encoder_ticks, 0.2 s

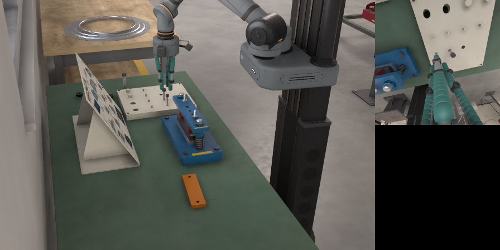R joints -60 108 50 92 -11 45 -95, 416 -168 113, 0 1 -100, 57 -82 -1, 24. Torso joints 854. Base. Camera 685 1518 879, -18 -86 -48, -98 20 1
1362,3277,2613,3096,1921,2557,972,24,854,0,0,2048

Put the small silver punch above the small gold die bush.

1359,3279,2623,3097,1925,2543,978,24,854,0,0,2048
